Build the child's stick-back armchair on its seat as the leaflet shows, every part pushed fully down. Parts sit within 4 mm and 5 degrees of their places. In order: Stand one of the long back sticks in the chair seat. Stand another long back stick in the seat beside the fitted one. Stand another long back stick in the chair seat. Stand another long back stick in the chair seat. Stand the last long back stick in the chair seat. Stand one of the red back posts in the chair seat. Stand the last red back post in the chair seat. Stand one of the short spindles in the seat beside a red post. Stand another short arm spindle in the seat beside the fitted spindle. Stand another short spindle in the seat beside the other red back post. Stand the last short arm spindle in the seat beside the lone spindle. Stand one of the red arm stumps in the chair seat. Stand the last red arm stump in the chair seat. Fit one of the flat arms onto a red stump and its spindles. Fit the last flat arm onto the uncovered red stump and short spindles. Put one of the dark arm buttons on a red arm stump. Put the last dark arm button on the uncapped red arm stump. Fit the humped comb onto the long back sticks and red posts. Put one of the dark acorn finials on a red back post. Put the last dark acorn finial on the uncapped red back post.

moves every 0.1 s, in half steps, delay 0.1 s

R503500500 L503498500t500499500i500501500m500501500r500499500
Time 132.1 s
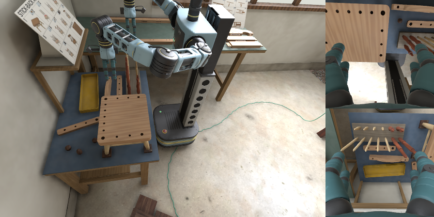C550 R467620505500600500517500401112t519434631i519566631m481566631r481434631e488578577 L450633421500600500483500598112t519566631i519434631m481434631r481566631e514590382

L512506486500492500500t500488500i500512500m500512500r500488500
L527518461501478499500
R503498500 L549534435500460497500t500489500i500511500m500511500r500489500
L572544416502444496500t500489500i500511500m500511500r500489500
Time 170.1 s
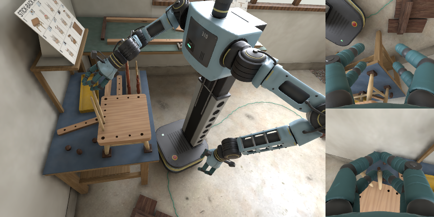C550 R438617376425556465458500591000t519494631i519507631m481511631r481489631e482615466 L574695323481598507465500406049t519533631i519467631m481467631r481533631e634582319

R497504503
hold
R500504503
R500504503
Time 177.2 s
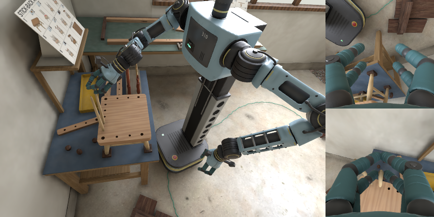C550 R440624377425556465458500591000t519495631i519508631m481514631r481491631e483618469 L574695323481598507465500406049t519533631i519467631m481467631r481533631e634582319

hold
R499498501
R494498497
R492498494
R493500493
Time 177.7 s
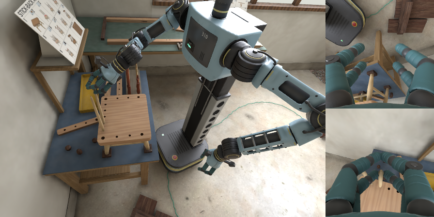C550 R440624377425556465458500591000t519496631i519508631m481513631r481491631e483618468 L574695323481598507465500406049t519533631i519467631m481467631r481533631e634582319

R496502496t500503499i500496499
R497504500
R500506503
Ri500496498
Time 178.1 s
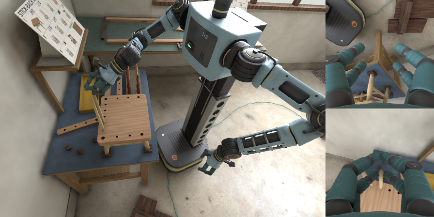C550 R439624375425556465458500591000t519496631i519509631m481513631r481491631e483617467 L574695323481598507465500406049t519533631i519467631m481467631r481533631e634582319

hold
Rt500502499
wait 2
Rt500500499i500498499m500497499r500503499
Rt500493500i500504500m500501500r500497500
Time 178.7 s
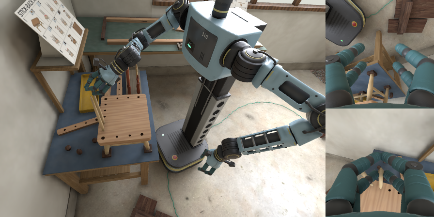C550 R439625375425556465458500591000t519496631i519508631m481513630r481491630e483618467 L574695323481598507465500406049t519533631i519467631m481467631r481533631e634582319

Rt500485500i500511500m500506500r500490500
Rt500484500i500513500m500508500r500488500
hold
Rt500496500i500505500
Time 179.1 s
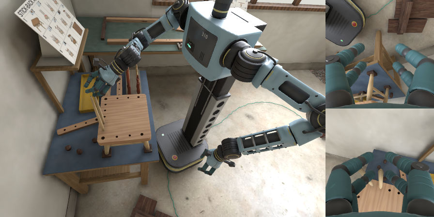C550 R439625375425556465458500591022t519481631i519518631m481519631r481482631e483618467 L574695323481598507465500406049t519533631i519467631m481467631r481533631e634582319

hold
hold
R504488504
R510470507
